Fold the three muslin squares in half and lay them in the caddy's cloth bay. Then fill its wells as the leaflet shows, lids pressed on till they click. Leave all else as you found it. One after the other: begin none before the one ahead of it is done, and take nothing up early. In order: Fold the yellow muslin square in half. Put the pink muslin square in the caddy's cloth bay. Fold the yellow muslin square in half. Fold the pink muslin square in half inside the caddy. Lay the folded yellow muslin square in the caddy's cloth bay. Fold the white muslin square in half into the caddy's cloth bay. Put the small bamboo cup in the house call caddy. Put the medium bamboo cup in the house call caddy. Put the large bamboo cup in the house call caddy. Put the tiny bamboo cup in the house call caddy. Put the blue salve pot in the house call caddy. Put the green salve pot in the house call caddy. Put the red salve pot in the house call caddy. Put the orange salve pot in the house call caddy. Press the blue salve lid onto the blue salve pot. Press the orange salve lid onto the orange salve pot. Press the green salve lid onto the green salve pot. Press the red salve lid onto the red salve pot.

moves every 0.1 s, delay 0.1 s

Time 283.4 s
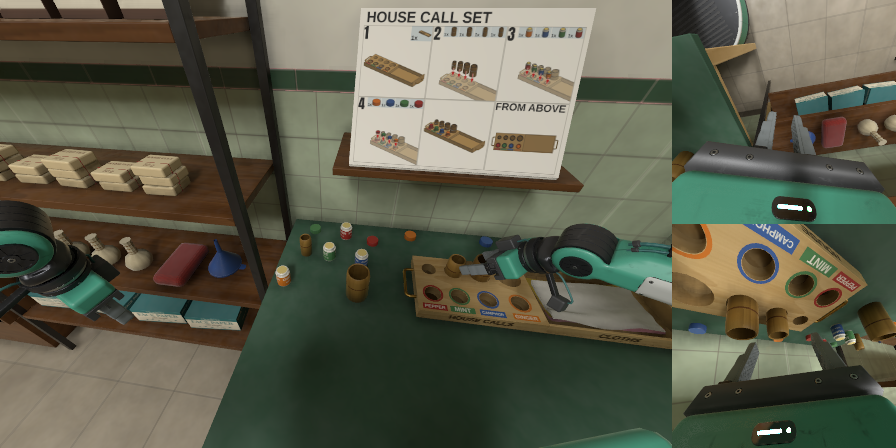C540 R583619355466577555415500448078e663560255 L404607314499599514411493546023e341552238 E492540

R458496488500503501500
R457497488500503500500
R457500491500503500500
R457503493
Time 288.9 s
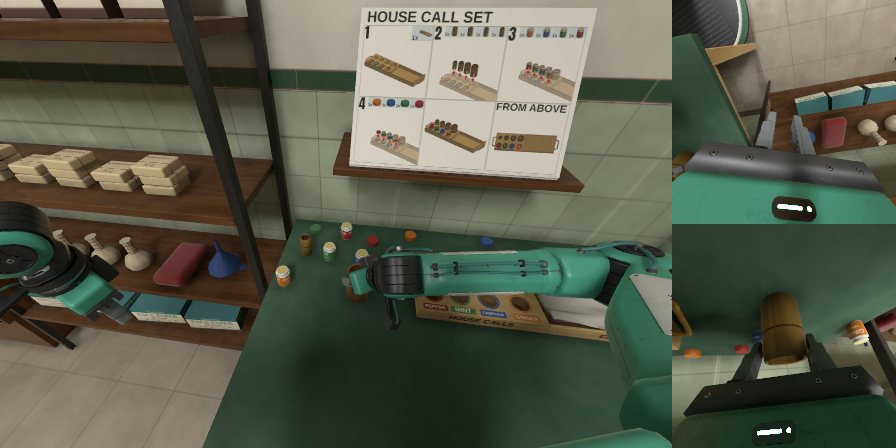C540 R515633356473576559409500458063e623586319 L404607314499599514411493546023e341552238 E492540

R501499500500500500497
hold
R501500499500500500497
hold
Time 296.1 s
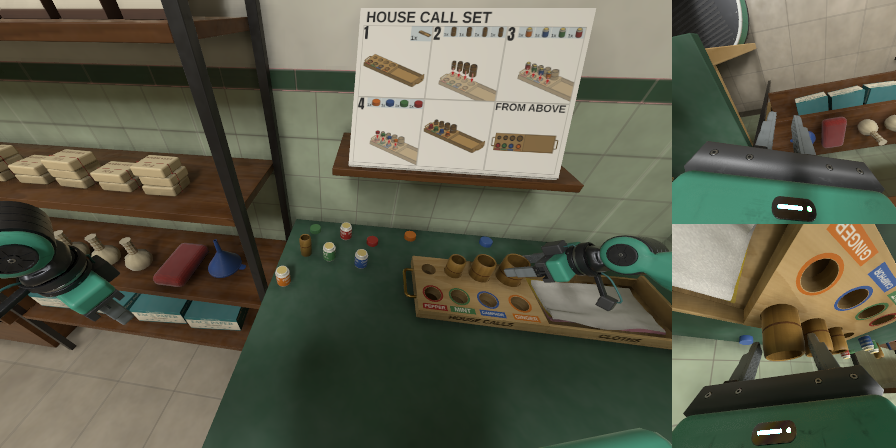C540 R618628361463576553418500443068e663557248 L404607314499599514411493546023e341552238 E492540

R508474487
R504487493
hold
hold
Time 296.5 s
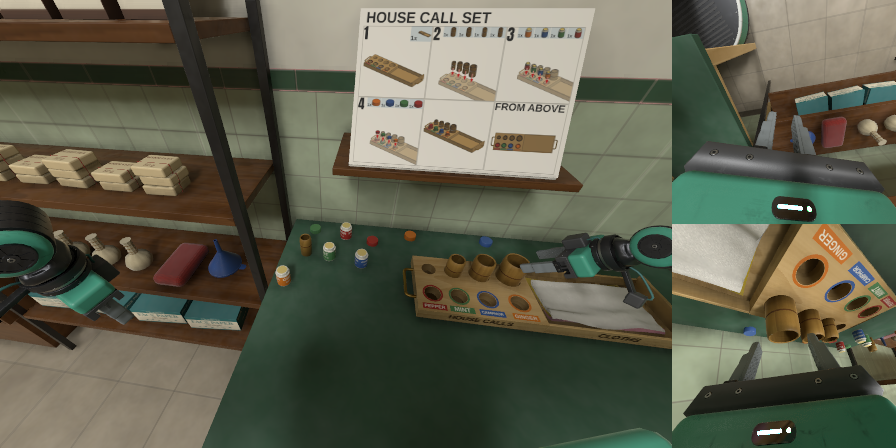C540 R621619357463576553418500443068e663555240 L404607314499599514411493546023e341552239 E492540

hold
R478498496500502500500
R456497493500504500500
R444496491500504500500
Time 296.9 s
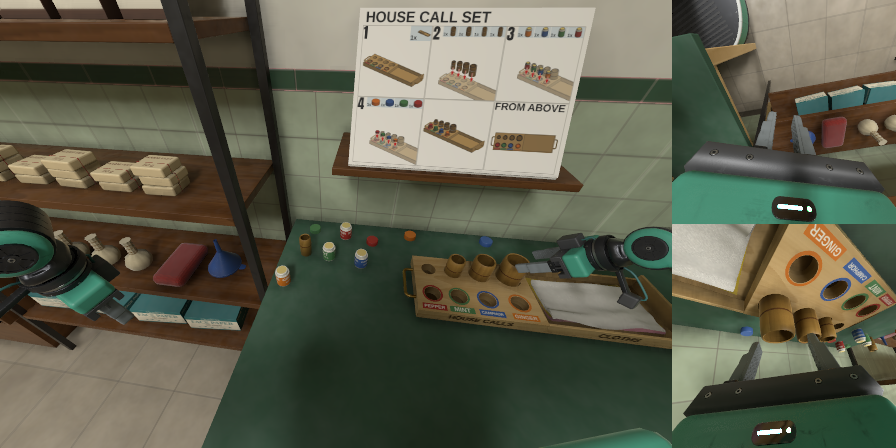C540 R615619356464576554417500445068e663555240 L404607314499599514411493546023e340552239 E492540

R445496492500504501500
R446496492500505501500
R447496492500505500500
R446496491500505500500
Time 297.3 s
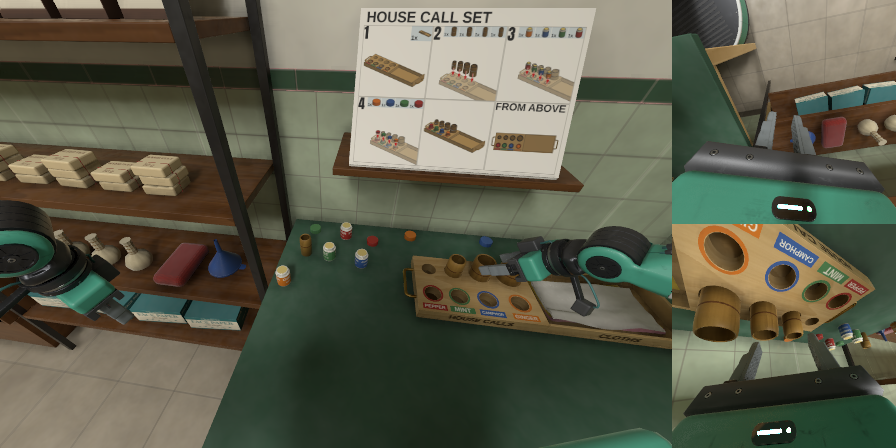C540 R592618353468577556413500451068e663556247 L404607314499599514411493546023e341552238 E492540

R447497493500505501497
R446500501500504501500
R446502510500504500497
R446504514500505500500e478522569
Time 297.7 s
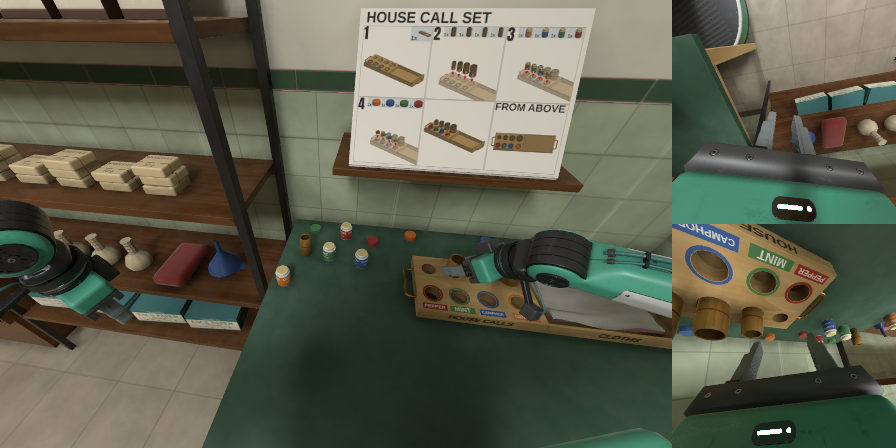C540 R570618353472576558410500456064e661562264 L404607314499599514411493546023e341552239 E492540

R447504515500505500500e471520569
R447503515500505500500e466519567
R447504513499505500497
R446503514499505500500
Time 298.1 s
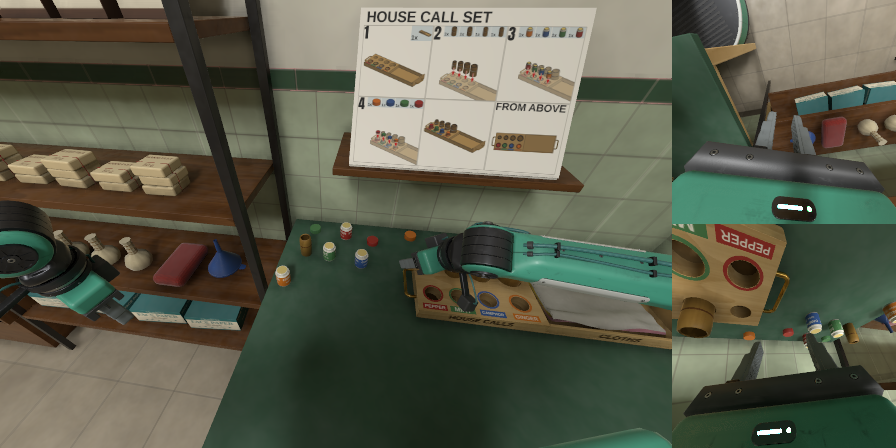C540 R547620359476577560407500463061e650571291 L404607314499599514411493546023e341552238 E492540

R446503514500504500497
R447504514500504500500e449515550
R448504514500505500500e445511546
R447503514500505500500
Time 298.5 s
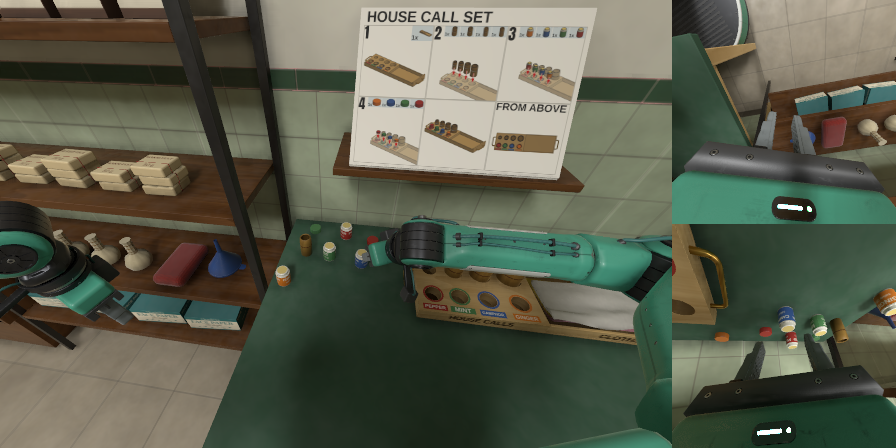C540 R525622365481577560405500470058e630579315 L404607314499599514411493546023e341552238 E492540

R448503514500504500500
R455505515500503500500
R464507515500503500497
R468508515500503500500e465506515
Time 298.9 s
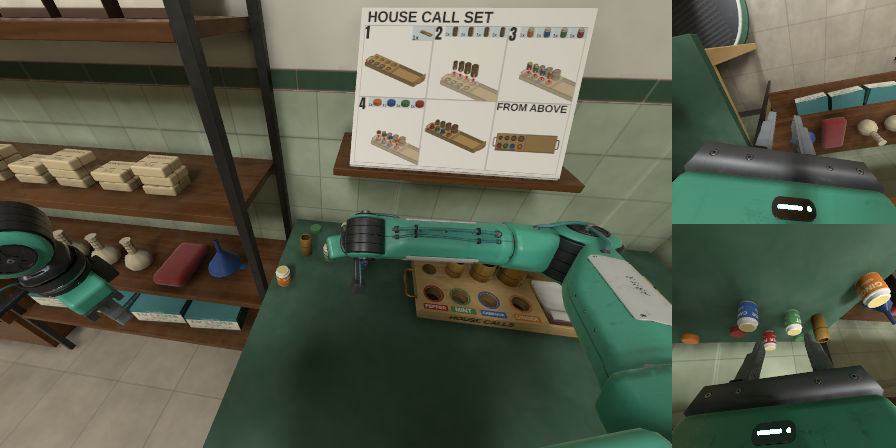C540 R505624371485578561403500475058e608584329 L404607314499599514411493546023e342552238 E492540

R468508515e464503514
R468507516500502500500
R468508515499502500500
R468508515499502500500
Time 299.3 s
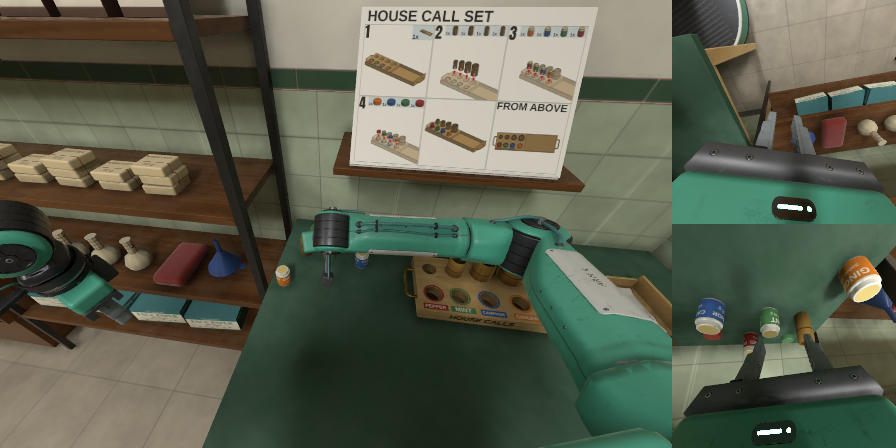C540 R491627378487578561402500479055e593585335 L404607314499599514411493546023e341552238 E492540

R470508514500502501500
R482504509
R495500503
R501498500500500500500
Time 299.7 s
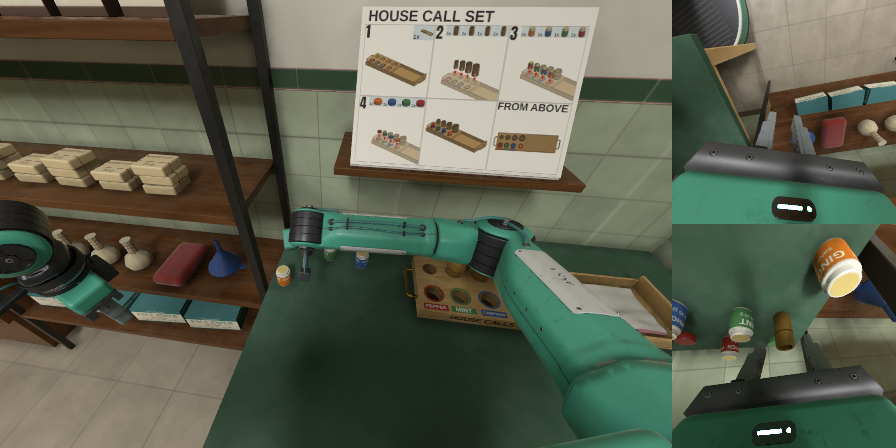C540 R481630383488578561402500481055e580588337 L404607314499599514411493546023e342552238 E492540

hold
hold
hold
hold
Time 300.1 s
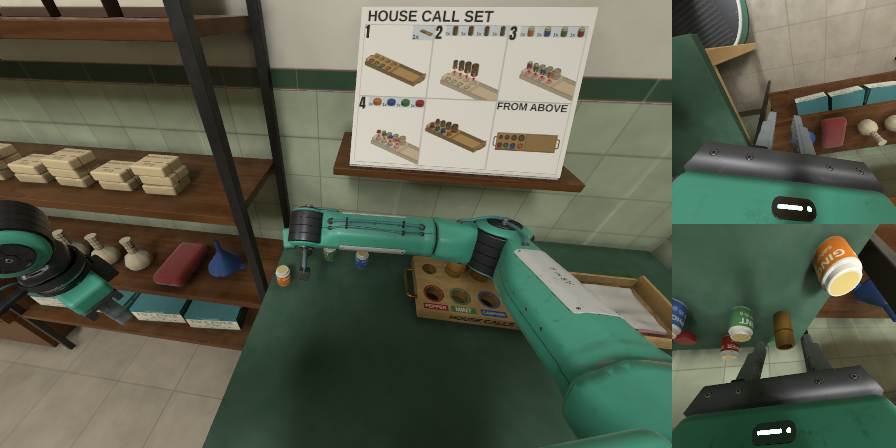C540 R480630383488579561402500481055e579588337 L404607314499599514411493546023e341552238 E492540

hold
R503499499
hold
hold
hold
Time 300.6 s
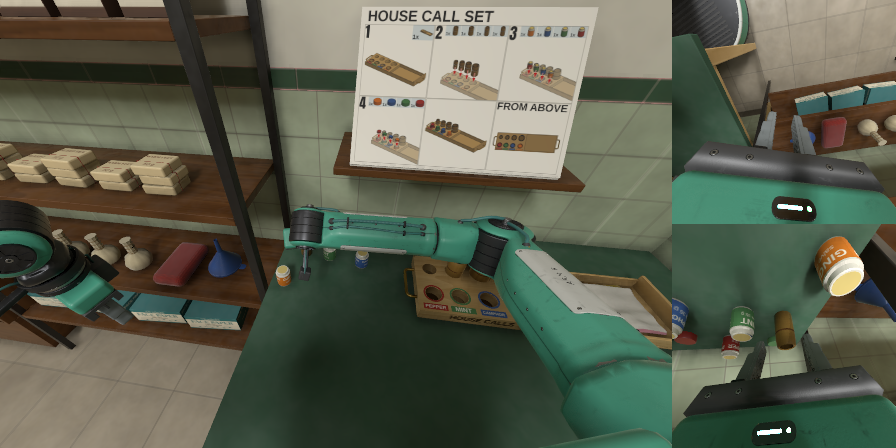C540 R481630383488579561402500481055e580588337 L404607314499599514411493546023e341552238 E492540

R500504506e496498501
R499509513
R498512516
R498512515
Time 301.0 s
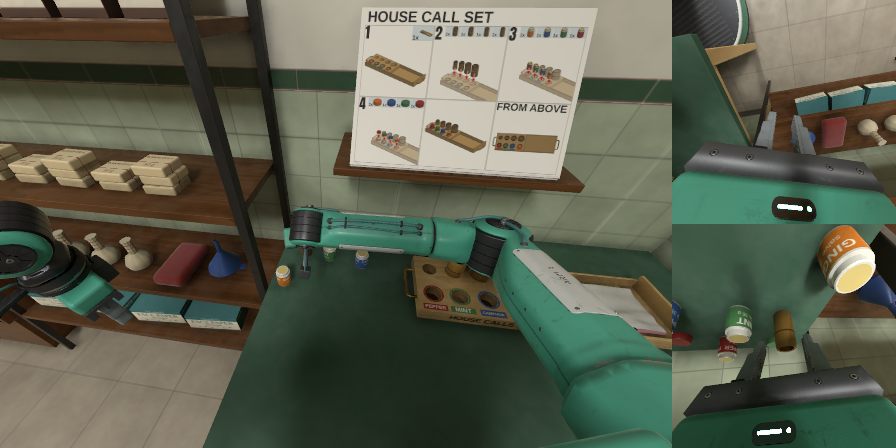C540 R480633387488579561402500481055e579588338 L404607314499599514411493546023e341552238 E492540

R499511515
R499510514
R499506509
hold
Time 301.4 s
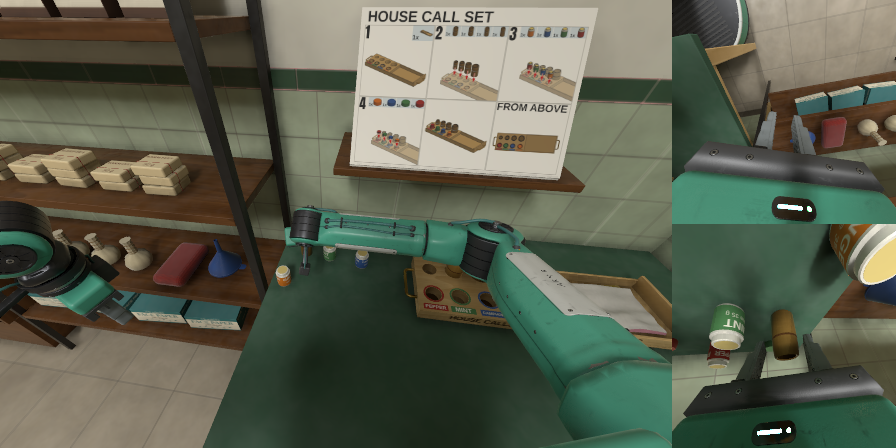C540 R479638393488579561402500481055e576590337 L404607314499599514411493546023e341552238 E492540

R501499499
hold
R502499499500500500497
L501499499
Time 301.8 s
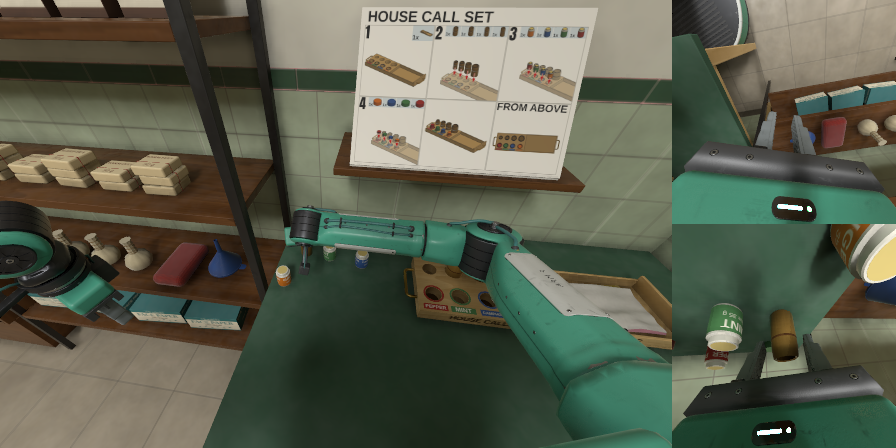C540 R479638393488579561402500481055e576590337 L404607314499599514411493546023e341552238 E492540

R501499499500500500497
hold
R501499499500500500497
hold
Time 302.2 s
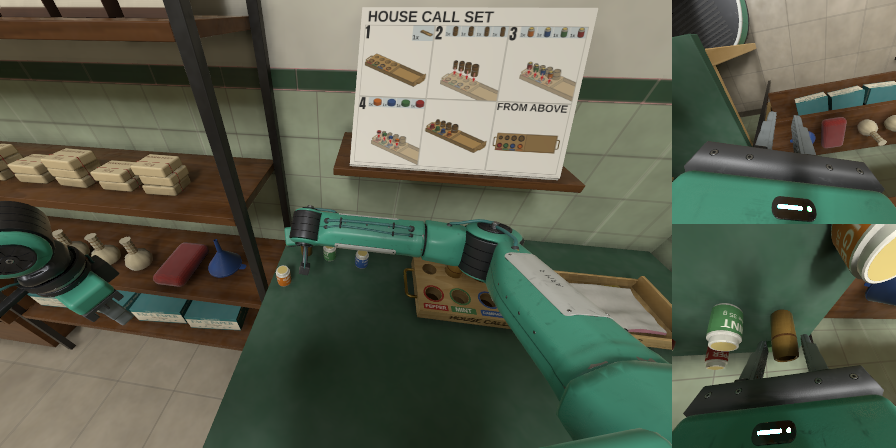C540 R479638393488579561402500481046e576590337 L404607313499599514411493546023e341552238 E492540

R501499499501500500497
hold
R501499499500500500497
hold
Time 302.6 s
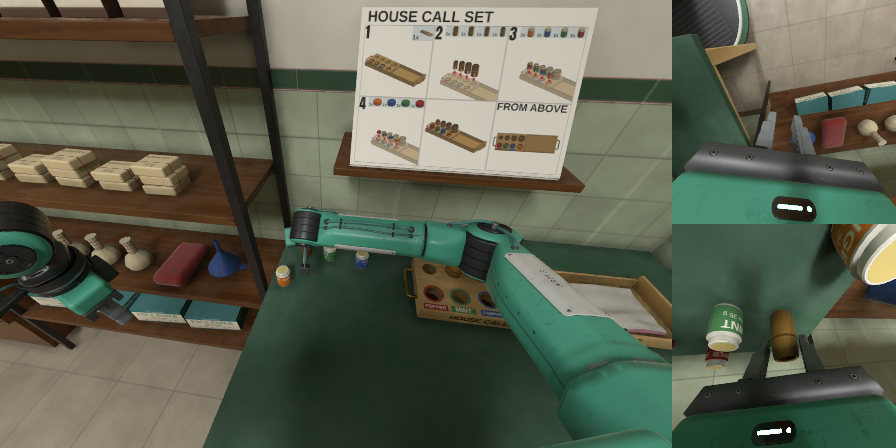C540 R479638393488578561402500481040e576590337 L404607313499599514411493546023e341552238 E492540

R501499500500500501497
hold
R501499499500500500497
hold
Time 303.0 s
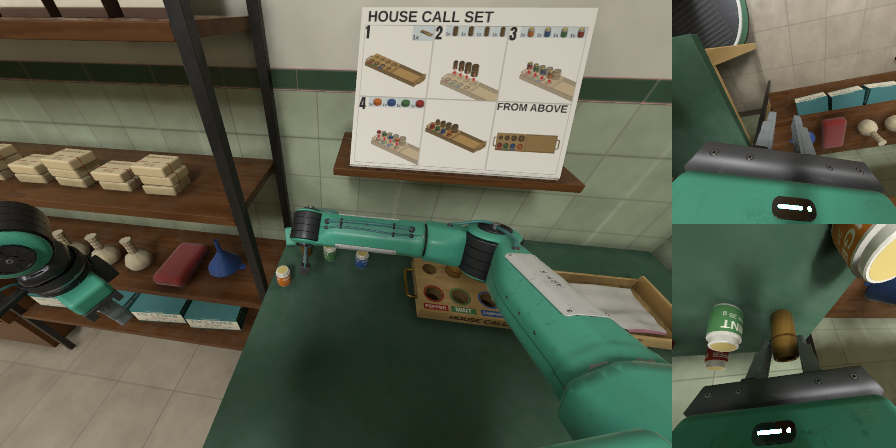C540 R479638394488578561402499481034e576590337 L404607313499599514411493546023e341552238 E492540

R501499499500500500497
R501499499
R501499499500500500497
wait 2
R501494496
R501490493
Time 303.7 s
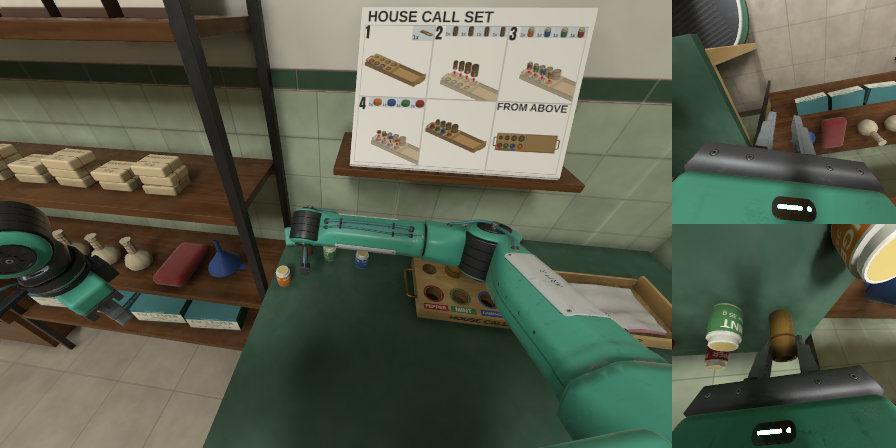C540 R479638393488579561402500481033e576590337 L404607313499599514411493546023e341552238 E492540

R501487492
R502488490
R507487484500502500500e506493501
R512486478500503500500
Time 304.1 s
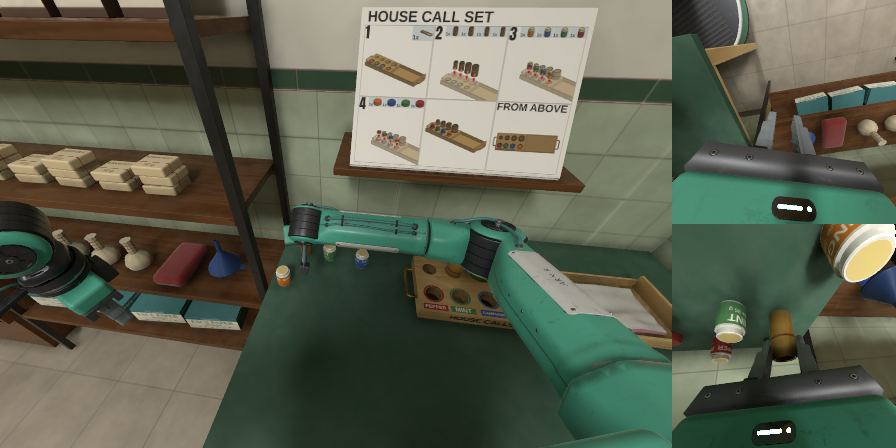C540 R479633390488579561402500482033e577589337 L404607313499599514411493546023e342552238 E492540

R515485475500503500500
R516486473500503500500
R516487474500503500500
R519487475500504500500e514496498
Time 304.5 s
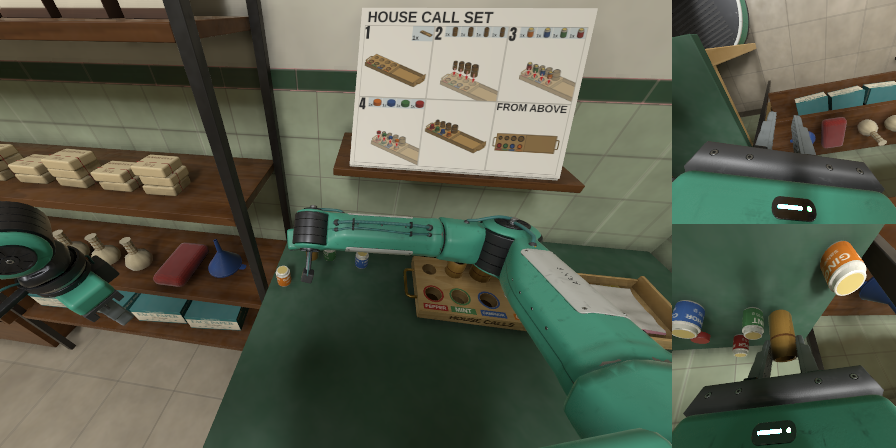C540 R485628379491578561401500486033e582587337 L404607313499599514411493546023e341552238 E492540

R531491481500506500500e522496496
R546495487500509500500e532497492
R554497490500511500500
R555497490500511500500
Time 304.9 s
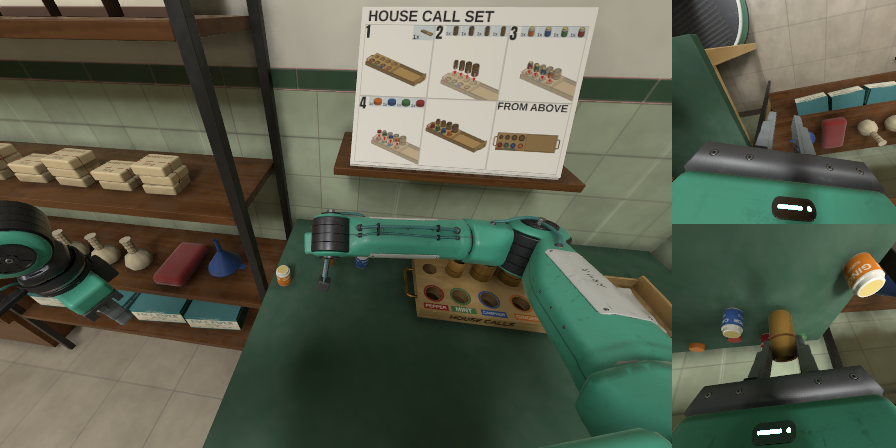C540 R500624372497578562400500496033e592586335 L404607314499599514411493546023e342552238 E492540

R554498490500510500500
R554497490500510500500e539495482
R555497490499511500500e539494480
R555497490499511500500e538494478
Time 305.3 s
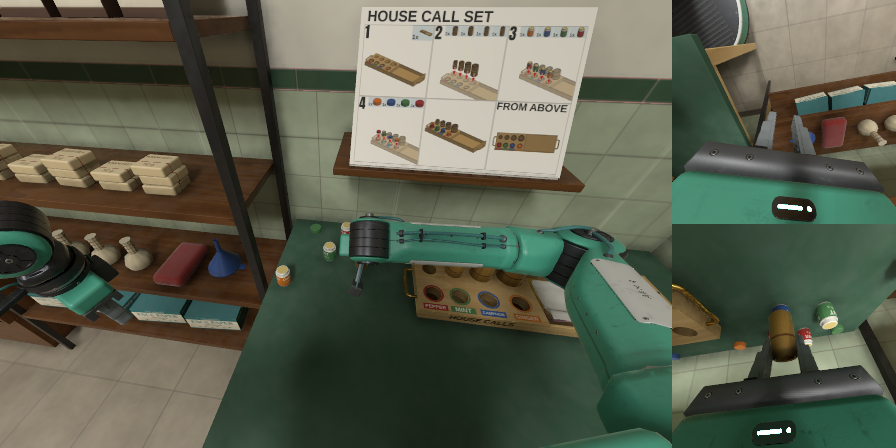C540 R522623368506578562401499511033e609585328 L404607314499599514411493546023e341552238 E492540

R553498490500511500500e537495476
R552498491500511499500e535493476
R546500496500509499500
R539502502500508500500
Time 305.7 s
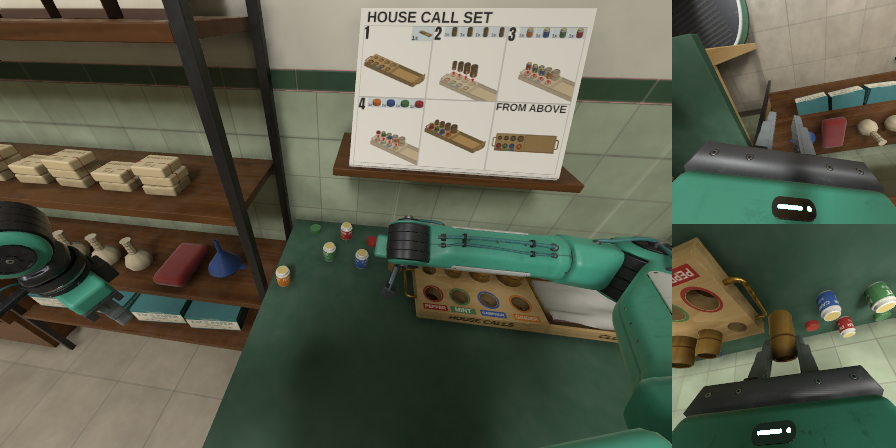C540 R544623365516578560404500526033e625583318 L404607314499599514411493546023e341552238 E492540

R534503506500508500500
R534503507500508500500
R534503506500507500500
R533503505500506500500e516493484
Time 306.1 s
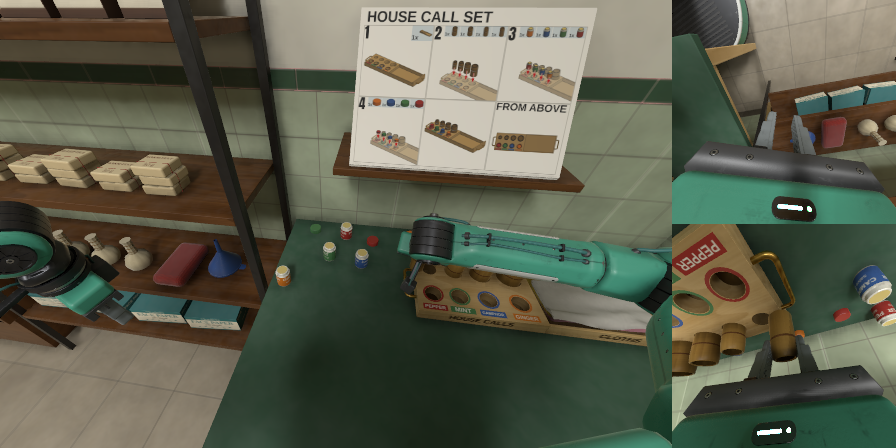C540 R559624368522579558407499537033e635581310 L404607314499599514411493546023e341552238 E492540

R526506505500505499500
R517508504500504500500
R508507502500502500500
hold
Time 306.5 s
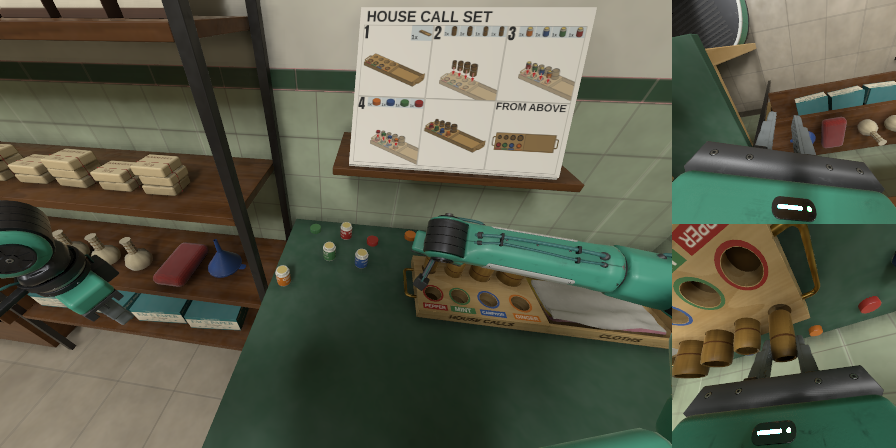C540 R568627370526579556410500543033e640580305 L404607314499599514411493546023e341552238 E492540

hold
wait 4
R499499499
hold
hold
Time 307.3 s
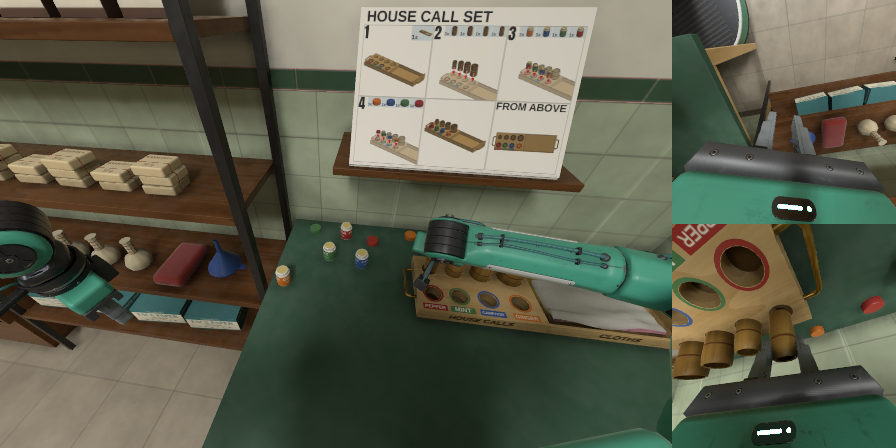C540 R568628370527579556410500543033e640580304 L404607314499599514411493546023e341552238 E492540

hold
R499500499
R498502498
R499505498
R500507499
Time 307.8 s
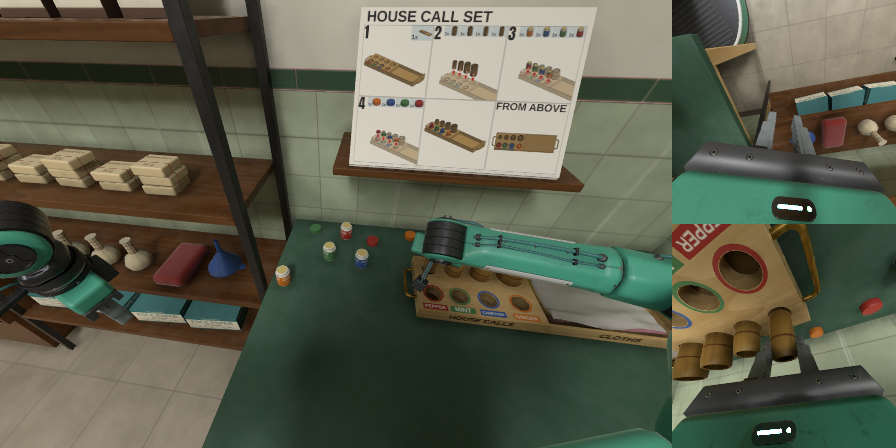C540 R567629370527579556410500543033e639580305 L404607314499599514411493546023e341552238 E492540

R500508499
R500509499
R500510499
R500510498
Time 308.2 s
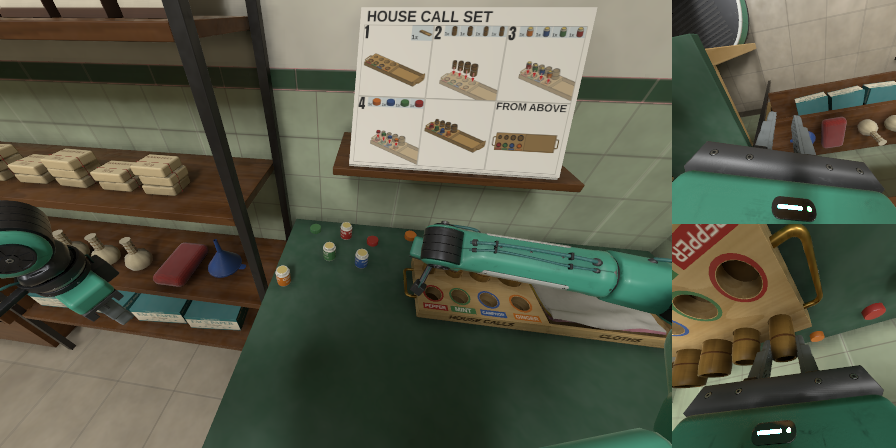C540 R567632370527578556410500543033e639582305 L404607314499599514411493546023e341552238 E492540

R500510497
R500508497
hold
hold
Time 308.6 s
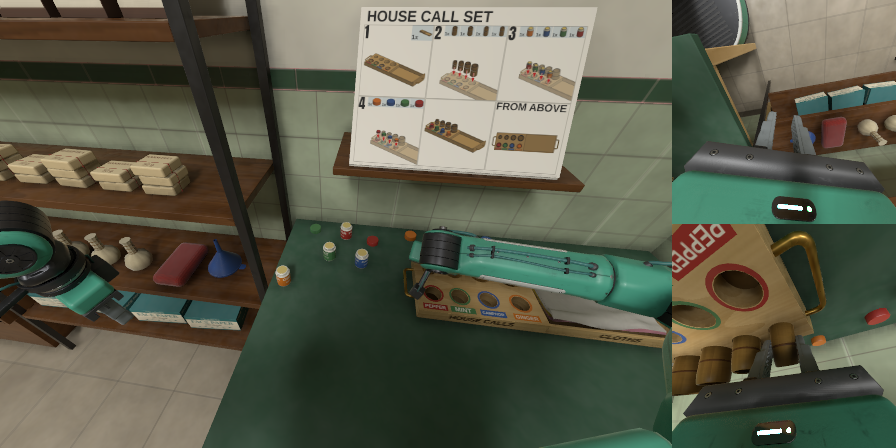C540 R567636370527578556410500543033e639583304 L404607314499599514411493546023e341552238 E492540

hold
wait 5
R500499499500500500511
hold
hold
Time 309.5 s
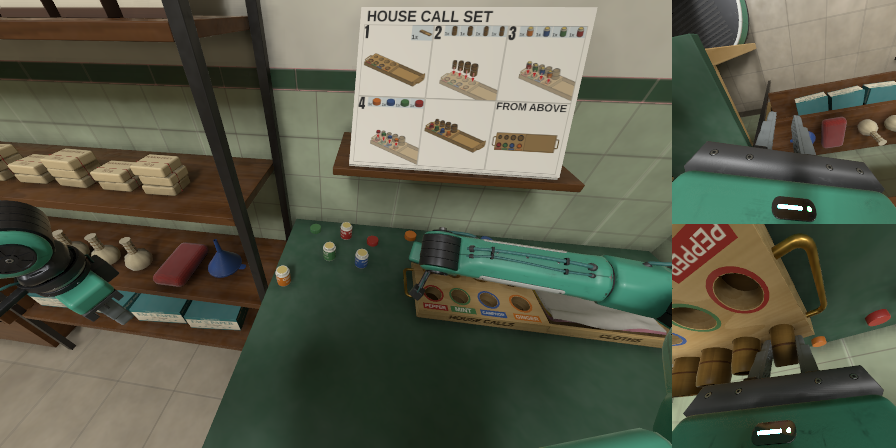C540 R567636370527578556410500543041e639583304 L404607314499599514411493546023e341552238 E492540

R500499499
hold
hold
hold
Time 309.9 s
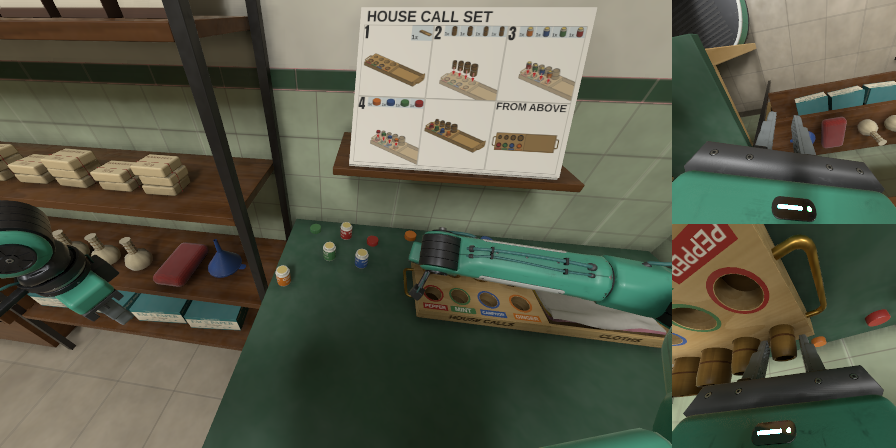C540 R567636370527578556410500543044e639583304 L404607314499599514411493546023e341552238 E492540

hold
hold
hold
R498491494
R495481488
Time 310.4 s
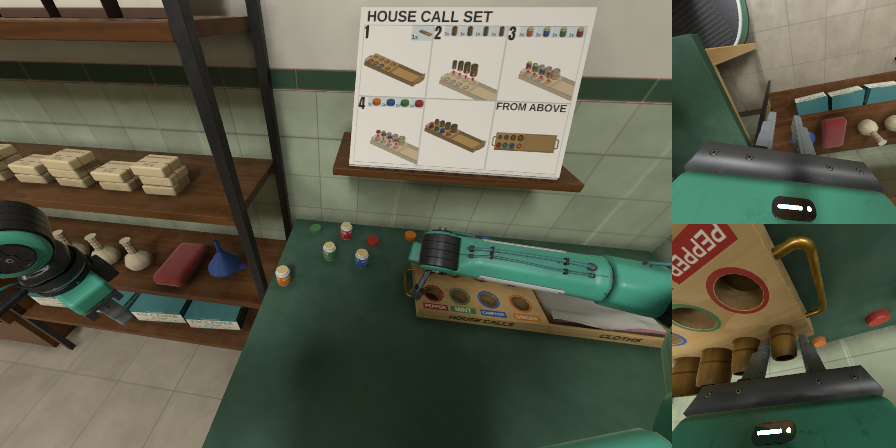C540 R567636370527578556410500543044e639583304 L404607314499599514411493546023e341552238 E492540

R493474484e500489504
R493473484e500490504
R496481490
R499493496
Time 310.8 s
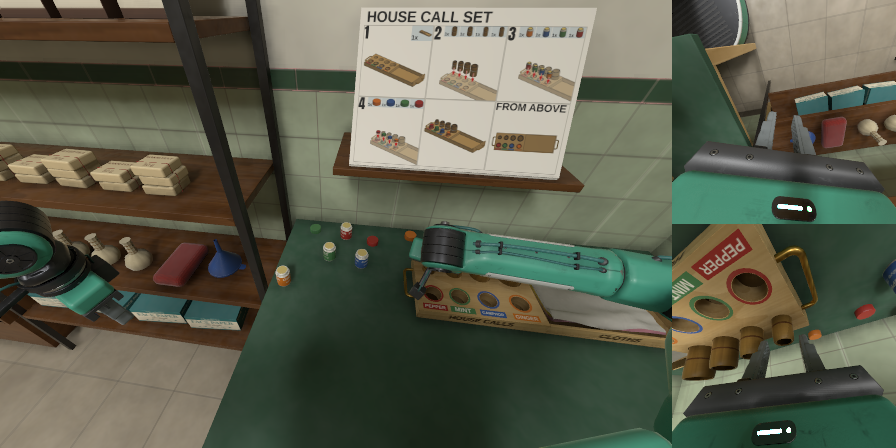C540 R565626364526578556410500543044e639580305 L404607314499599514411493546023e341552238 E492540

hold
hold
R484501502498495501505
R468502505496490502511
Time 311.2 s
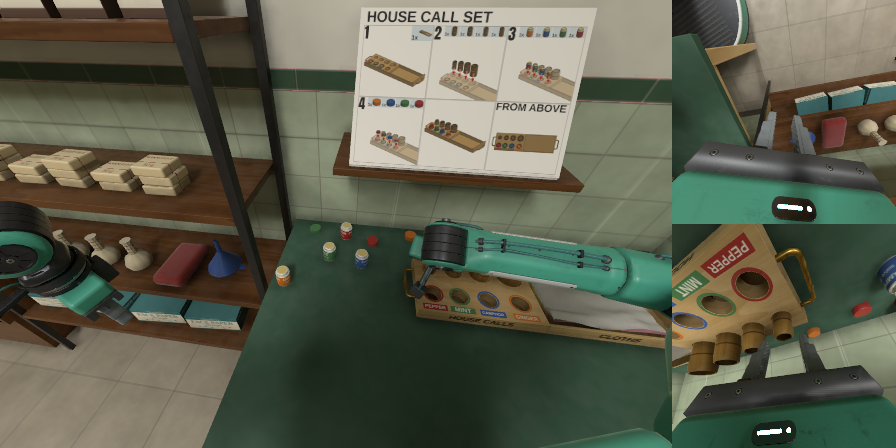C540 R564625363527578556410500543044e639580306 L404607314499599514411493546023e341552238 E492540

R461502507495488502500
R461502507495488502505e478503521
R461502506495488502500e477502521
R463502506495488502500e477503519
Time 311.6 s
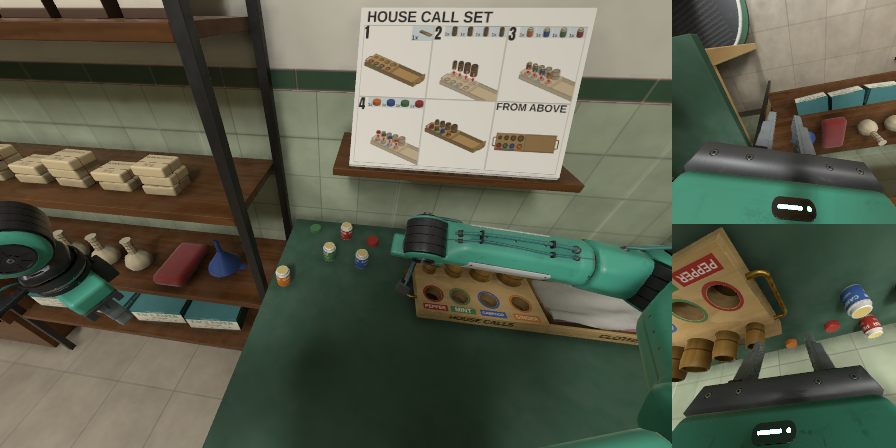C540 R550626366516583554404500528060e631582313 L404607314499599514411493546023e341552238 E492540

R465505509495488501500e477504518
R469507513495489501500
R471508514495490501500
R472507514496490501500
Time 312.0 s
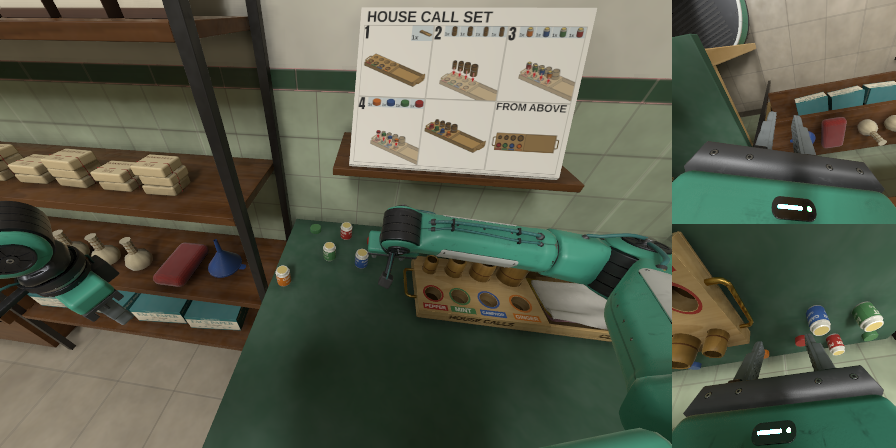C540 R535628370506587549401500512060e622583321 L404607314499599514411493546023e341552238 E492540

R472508514496490500500
R474507513496490500500
R484504508497494501500
R495501503499498501500
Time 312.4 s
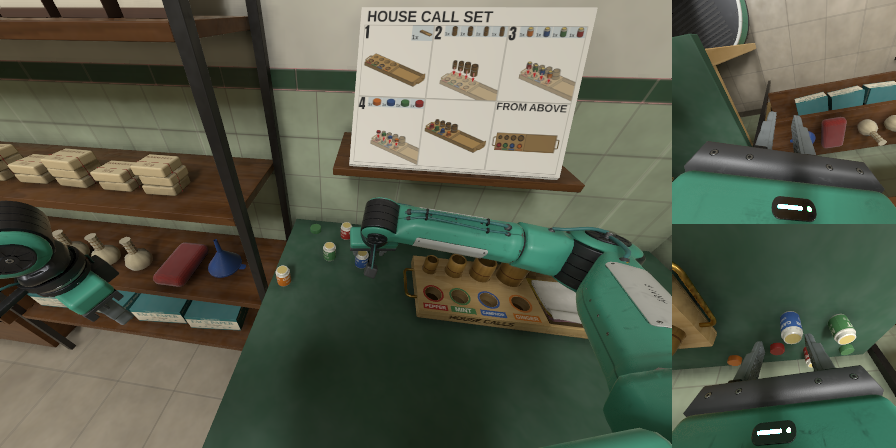C540 R523632376499590544400501498060e613585326 L404607314499599514411493546023e341552238 E492540

hold
R501499499
hold
hold
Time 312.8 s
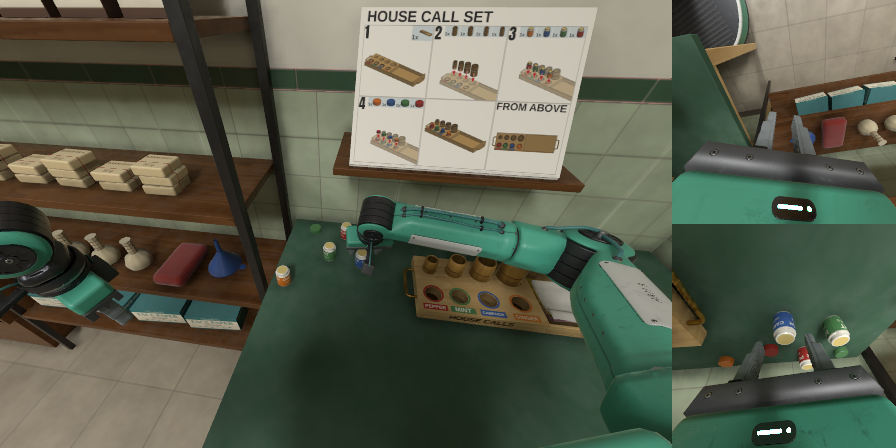C540 R521632377498590543400500496060e612585327 L404607314499599514411493546023e341552238 E492540

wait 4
R502499499
hold
hold
hold
